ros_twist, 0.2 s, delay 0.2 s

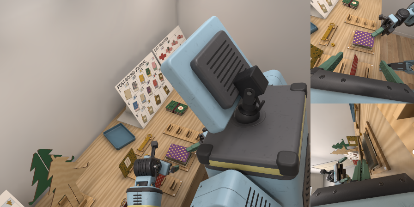R 319 -188 51, 68 70 -20, -9 -19 -98, 1. L 366 -14 130, 0 -70 -71, -100 0 1, 110. Base. Camera 21 598 1056, 40 -66 -64, -89 -46 -7

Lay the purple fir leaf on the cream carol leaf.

right_twist: {linear: {x: 0.000, y: 0.000, z: 0.000}, angular: {x: 0.00, y: 0.00, z: 0.00}}
right_gripper: {position: 0.021}
left_twist: {linear: {x: 0.000, y: 0.000, z: 0.000}, angular: {x: 0.00, y: 0.00, z: 0.00}}
left_gripper: {position: 0.110}
cmd_vel: {linear: {x: 0.000, y: 0.000}, angular: {z: 0.00}}
